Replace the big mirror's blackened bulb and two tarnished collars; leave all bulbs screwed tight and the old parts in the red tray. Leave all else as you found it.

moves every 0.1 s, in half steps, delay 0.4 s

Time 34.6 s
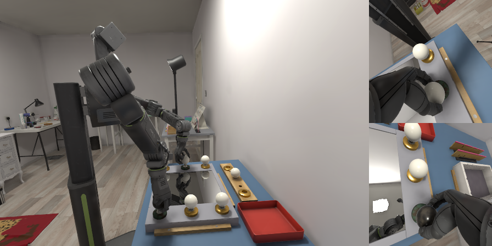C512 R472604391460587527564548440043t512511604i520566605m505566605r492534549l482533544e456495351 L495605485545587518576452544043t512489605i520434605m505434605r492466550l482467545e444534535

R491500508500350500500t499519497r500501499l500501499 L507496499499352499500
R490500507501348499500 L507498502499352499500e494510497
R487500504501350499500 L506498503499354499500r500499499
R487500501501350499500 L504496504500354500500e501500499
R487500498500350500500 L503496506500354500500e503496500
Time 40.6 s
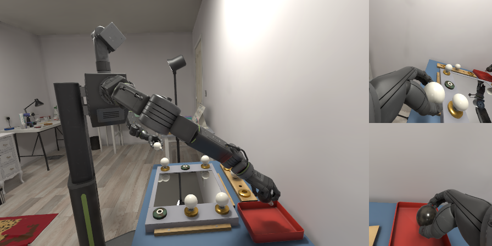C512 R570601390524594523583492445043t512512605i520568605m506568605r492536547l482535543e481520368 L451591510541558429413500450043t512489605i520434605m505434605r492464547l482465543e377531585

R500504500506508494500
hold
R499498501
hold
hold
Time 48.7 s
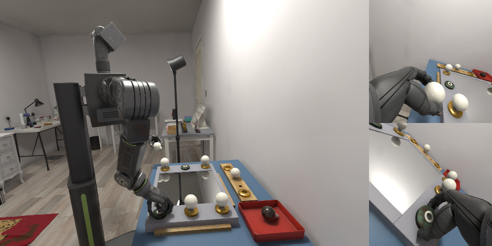C512 R472616392500600501599500516050t513507605i520568605m506570605r492534554l482533549e470508357 L451591510541558429413500450043t513489605i521434605m505434605r492464547l482465543e377531585

R506442500503506500500r500500498l500500498
R514426500507514502500t500514499r500500498l500500498
R534412498517528500500i499492499m500493499r500500498
R560400496524546499500
R589406495535564497500
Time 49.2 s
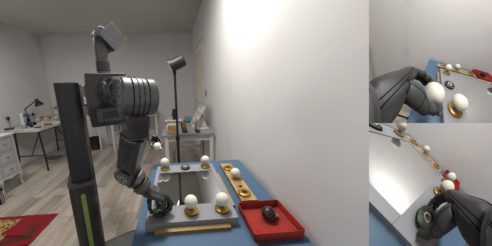C512 R472613392500600501599500517047t513508605i520568605m505568605r492533551l482533546e470506357 L451591510541558429413500450043t513489605i521434605m505434605r492464547l482465543e377531585

R615424496543580492500i499493499r500501499l500501499
R633452495546588487500
R642472495543592481500e485518487
R647486495533588482500e496550487
R649494499519580488500r499501499l500501499
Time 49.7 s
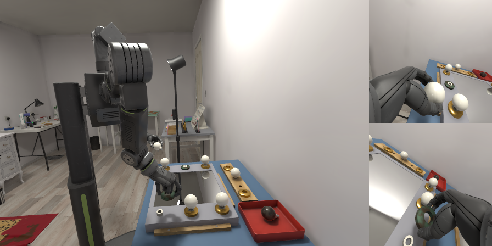C512 R483594391502599516599500487047t512508605i520567606m505568605r492533549l482533544e467486357 L451591510541558429413500450043t513489605i521434605m505434605r492464547l482465543e377531585

R653498501501568499500
R654502505488558511500
R654512505478548524500
R650526506475540535500
R636548506476530539500
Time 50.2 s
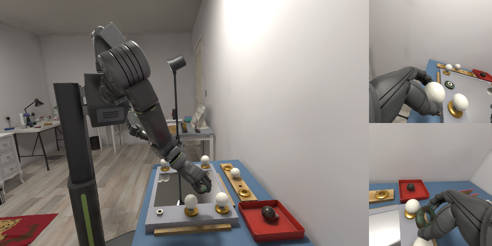C512 R515589391528591530573500431047t512508605i520567605m505568605r492535547l482535543e465488355 L451591510541558429413500450043t513489605i521434605m505434605r492464547l482465543e377531585

R617568507479522539500
R589578506484516532500
R564576506487510524500e555588589
R540564504488506517500e539562573
R524550502e528542556
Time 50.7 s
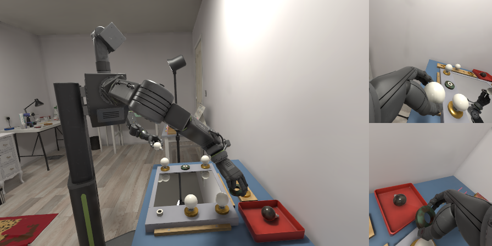C512 R549596391514599508546501411047t512508605i520567605m505568605r491535547l482535543e481515366 L451591510541558429413500450043t513489605i521434605m505434605r492464547l482465543e377531585

R513534502493500507500
R507522502
R503512500
hold
R497502500
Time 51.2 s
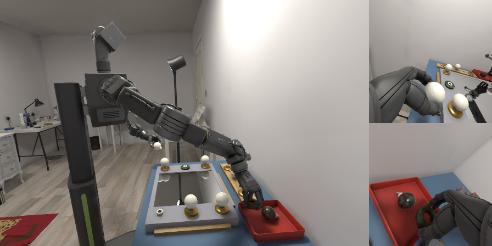C512 R558609391501600501541501409047t512508605i520567605m505568605r491535547l482535543e489529380 L451591510541558429413500450043t513489605i521434605m505434605r492464547l482465543e377531585

hold
R497500500
hold
hold
R500516500
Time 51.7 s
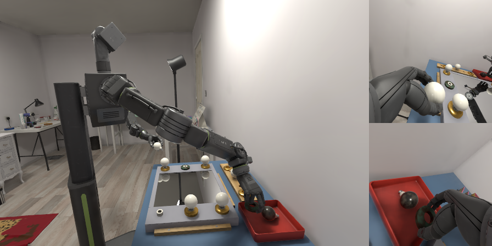C512 R559610391500600500541500409047t512508605i520567605m505568605r491535547l482535543e489530382 L451591510541558429413500450043t513489605i521434605m505434605r492464547l482465543e377531585

R503534500
R503548500
R503548500
R500540500500500500500
R497532500t500511499i499494499m501495499r500501500
R497524500t500504500i500498500m500498500
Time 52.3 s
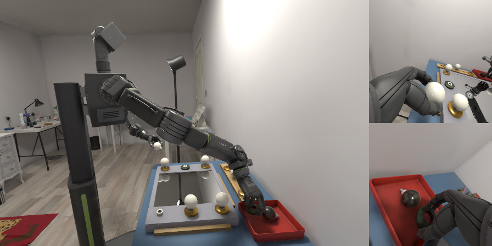C512 R560614391500600500541500409047t512508605i520567605m505568605r491535547l482535543e490532383 L451591510541558429413500450043t513489605i521434605m505434605r492464547l482465543e377531585

R497516500t500499500i500501500m500501500r500499500
Rt500499500i500502500r500499500
Rt500499500i500502500m500502500
Rt500498500i500502500m500503500
R497498500t500497500i500503500m500503500
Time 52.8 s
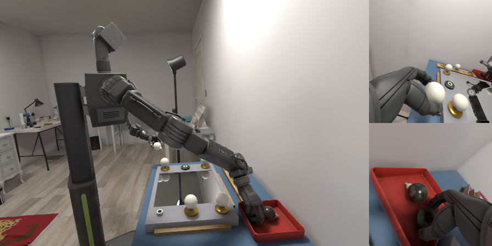C512 R560622391500600500541500409049t512507605i520568605m505568605r491536547l482535543e490537389 L451591510541558429413500450043t513489605i521434605m505434605r492464547l482465543e377531585

Rt500498500i500504500m500504500r500500501l500500501
Rt501500500r500499505l500499503
R497486500i500502500r500500504l501497504
R497466500r500500503l500499503 Lt503481497i498510499
R500444500t500501500r500500502
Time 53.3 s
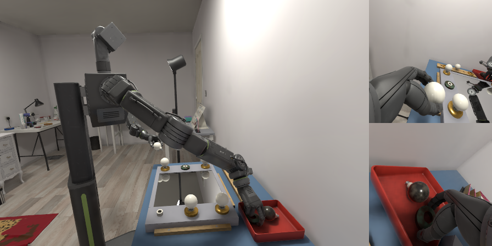C512 R560623391500600500541500409055t512504605i520571605m505572605r491535547l482535543e490538389 L451591510541558429413500450043t513489605i521434605m505434605r492464547l482465543e377531585

R499430501l500500501
R500424517502494496500t500496500i500505500m500504500r500500502l501500501
R502424545506482489500l501500501 Lt500481496
R505436581510458485500r500500502l500500501
R509456611512430486500l500500501
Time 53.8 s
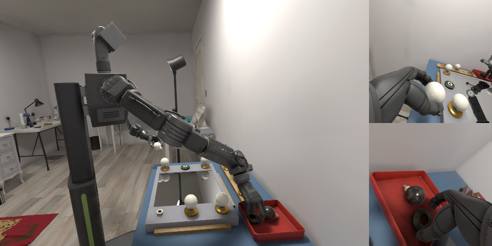C512 R560616391500600500541500409057t513504605i520574605m505574605r491534552l481534547e490534385 L451591510541558429413500450043t515490605i520434606m505435605r492464547l482465543e377531585

R510480620507406493500r500500502l500500501e497486489
R509500616500392500500l500500501e504494502
R509520599491394505500e510504516 Lt499480497
R507536579489408505500e512512524
R506544558487428504500
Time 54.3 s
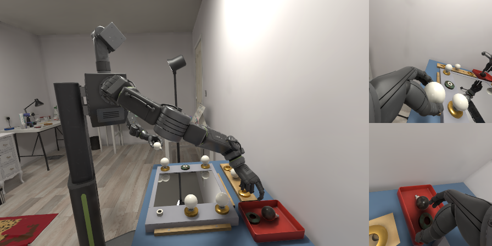C512 R562605405507600506564500423065t513500605i520578605m505578605r492534555l482533548e488528379 L451591510541558429413500450043t514490604i520434606m505435605r492464547l482465543e377531585

R502542540491450503500
R501534524494468500500
R498524513497482500500
R500514506
R497508503
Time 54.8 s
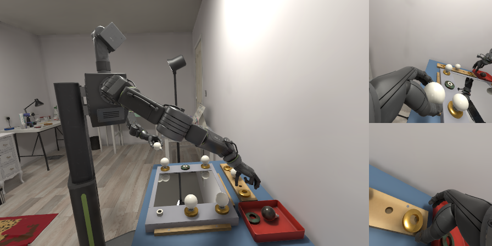C512 R563610423500600502598500479065t513500605i520578605m505578605r492534556l482533549e490529382 L451591510541558429413500450043t513490604i520435606m505435605r492464547l482465543e377531585

hold
hold
hold
hold
R499502501
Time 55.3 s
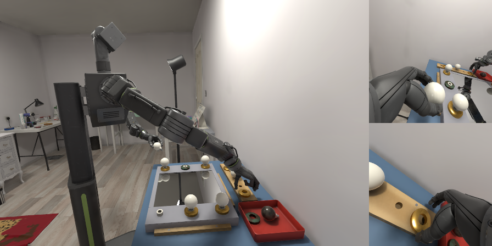C512 R564615425500600500600500490066t513500605i520578605m505578605r492534556l482533549e491532385 L451591510541558429413500450043t513490604i520435606m505435605r492464547l482465543e377531585

R497506503l501499501
R497512503t500502500i500499500m500499500
R497512500t500507501i500497501m500497500r500500499l501500500
R497514500t500501500i500499500m500499500r500500499
R497512500t500505500i500497500m500497500l500500499
R497514500t500498499i500500499m500501500r500500501l500500501
R499512501t500502500m500498500r500500501l500500501
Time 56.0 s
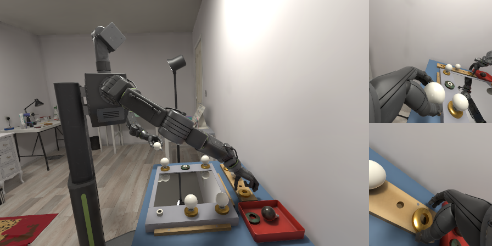C512 R563616426500600500599500490064t513501605i520578605m505578605r492534556l482533550e491532386 L451591510541558429413500450043t513490604i520435606m505435605r492464547l482465543e377531585

R497512500t500497500m500501500
R499510499t499500500i500499500m500499500
R497508500500498500500t500505500i500494501m500495500
R497498500500500500500t500510499i500494500
Rt500508500i500495500m500495500
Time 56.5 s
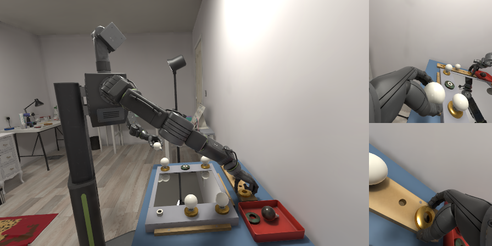C512 R563620426500600500599500490059t513504605i520576605m505575605r492534556l482533550e491535387 L451591510541558429413500450043t513490604i520435606m505435605r492464547l482465543e377531585

Rt500504500i500496500m500495500
Rt500498500i500501500m500498500
Rt500504500i500498500r500500499l500500499
Rt500505500r500500497l500500498
Rt501510499i500496500m500497500
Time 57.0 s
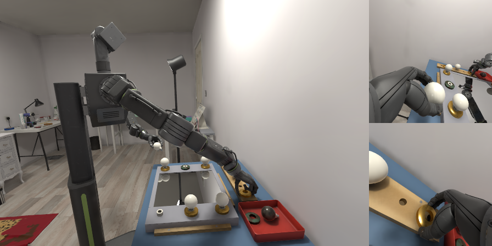C512 R563620426500600500600500490049t513510605i520572605m505572605r492534556l482533550e491535387 L451591510541558429413500450043t513490604i520435606m505435605r492464547l482465543e377531585

R499498499500498500500t501514498i499493500m500494499l501500498
R500492500m500493499r500500498l501500498
R497472500i499491500m500492499r500500498
R493450498503502500500t501513498r500500498l500500498
R480430494506502500500r500500498l500500498
R459418489513500499500r500500498
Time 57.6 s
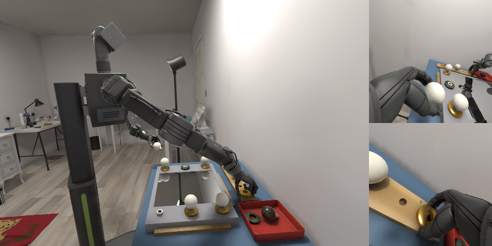C512 R563620426500600500600500490047t513511604i520571605m505572605r492534553l482533548e491535387 L451591510541558429413500450043t513490604i520435606m505435605r492464547l482465543e377531585

R430410481520496498500
R399408472528494498500i499493499r500500498l500501498
R374424463534490498500
R357444457538490499500
R347466455541488500500
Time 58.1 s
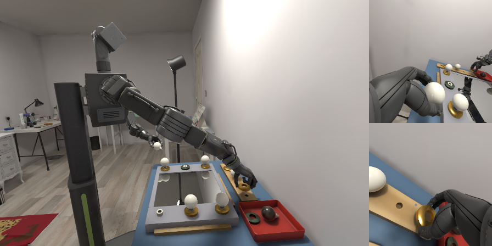C512 R560608425501600504600500490047t513511604i520570606m505571605r492534550l482533545e487526376 L451591510541558429413500450043t513490604i520435606m505435605r492464547l482465543e377531585

R341480455540488501500t500514498r500501499l500501499
R338488452534486504500e436410459
R337494451527486505500
R339498447514486506500
R340502443498486504500r500501499
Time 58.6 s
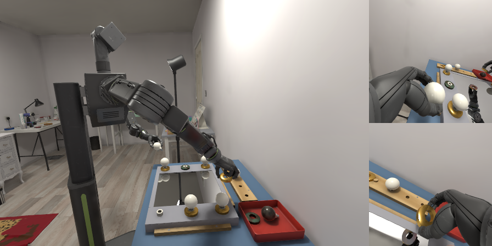C512 R537595418503597526600498495047t513511604i520570605m505571605r492534548l482534543e476508361 L451591510541558429413500450043t513490604i520435606m505435605r492464547l482465543e377531585

R346506440480486502500
R354514437463486499500 Lt502480497i500509499m499510497
R366530438453486498500
R382548444452486496500
R408560453459488498500
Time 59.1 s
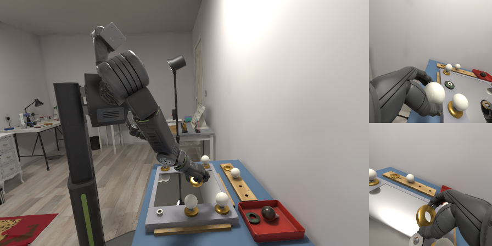C512 R501594407499592539600499505047t512511604i520570605m505571605r492535547l482535543e461490353 L451591510541558429413500450043t513490604i520435606m505435605r492464547l482465543e377531585

R433562465468492498500
R455554476476494498500
R471542484483496500500
R482528493489498500500
R489518494
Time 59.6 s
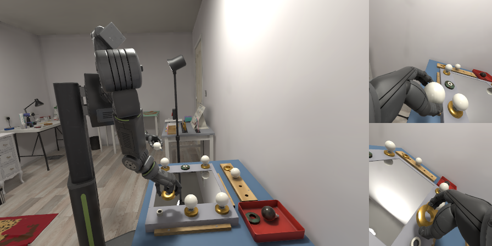C512 R478601395499599513599499514047t512511604i520570605m505571605r492535547l482535542e462491354 L451591510541558429413500450043t513490604i521435606m504435605r492464547l482465543e377531585

R493510498
hold
hold
hold
R497500500
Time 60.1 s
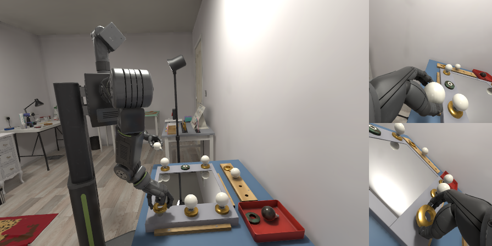C512 R472610391500600500599500516047t512511604i520570605m505571605r492535547l482535542e467501355 L451591510541558429413500450043t513490604i521435606m504435605r492464547l482465543e377531585

R496504501
R494508503
R494512503
R497512503
R499512501
R500512500
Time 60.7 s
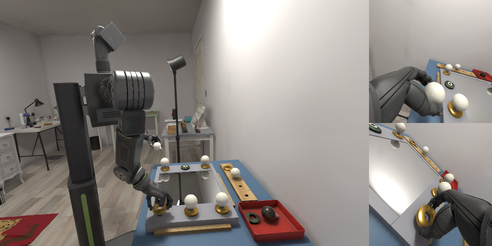C512 R471610391499600500599501516047t512511604i520570605m505571605r492535547l482535542e467502355 L451591510541558429413500450043t513490604i521435606m504435605r492464547l482465543e377531585

R497514500
R497514500
R497514500
R497512500t502514499r499501500 Lt500480497i498509498m501509497
hold
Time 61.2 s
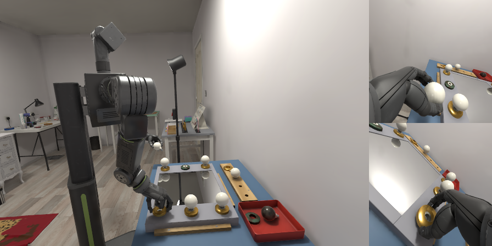C512 R471613392499600500599501516047t512511604i520570605m505571605r492535547l482535542e468505356 L451591510541558429413500450043t513490604i521435606m504435605r492464547l482465543e377531585

hold
R497498500
hold
hold
hold
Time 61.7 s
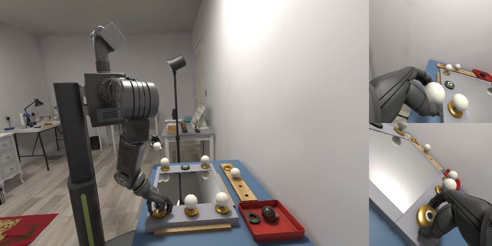C512 R471616392500600500599500516047t512511605i520570605m505571605r491536547l482535542e469508357 L451591510541558429413500450043t512490604i520435605m505435605r492464547l482465543e377531585

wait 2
R497500500500498500500t501509499i500495500m500495500
Rt500502500i500499500m500499500
Rt500499500i500501500m500501500
R497498500t500499500i500501500m500502500
R497498500500502500500t500498500i500502500m500502500
R500494500t500497500i500502500m500503500
R499478501t500492500i500506500m500506500r500500501l500500501
R501458507503500500500t500495500i500503500m500503500r501497503l500498504
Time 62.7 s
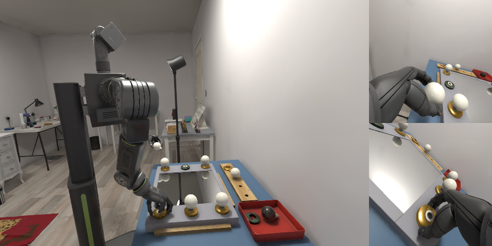C512 R471616392500600500599500517049t512510605i520571605m505572605r491536547l482535542e469507357 L451591510541558429413500450043t512490604i520435605m505435605r492464547l482465543e377531585

R505438528511498500500t500494500i500505500m500505500r500499504l500499503
R514430553521496502500i500502500m500501500r500499503l501498505
R523436591534490506500r500500505
R533450621542486509500l501499503
R538466641546480511500r500500503
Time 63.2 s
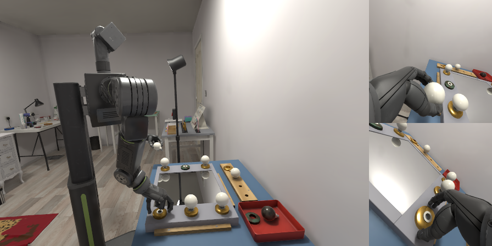C512 R471613392499600500599501516061t512504605i520577605m505577605r491535548l482535544e468505356 L451591510541558429413500450043t512490604i520435605m505435605r492464547l482465543e377531585

R542478648546478511500l500500501
R543488652538472511500r500500501 Lt502480497
R542494657528468509500
R542496659511464503500
R542498662499460496500
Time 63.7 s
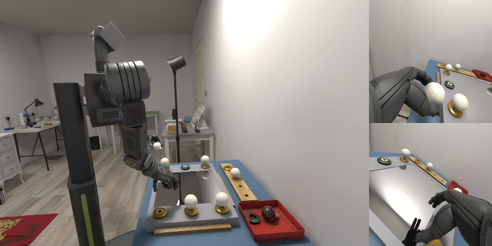C512 R476601411494597522597501523066t512500605i520579605m505579605r492534554l482532549e466497355 L451591510541558429413500450043t512490604i520435605m505435605r492464547l482465543e377531585

R540502664483454488500e582594583
R539508665472448480500
R535516658467448474500
R529526644467450471500
R523532619472458471500
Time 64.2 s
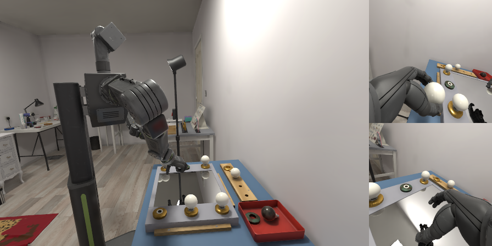C512 R485599444482592535589500545066t512500605i520579605m505579605r492534555l482532550e475511361 L451591510541558429413500450043t513490604i520435605m505435605r492464547l482465543e377531585

R518536594478468474500
R510534565483478480500
R506528544489486486500
R505520526493490490500
R503514514
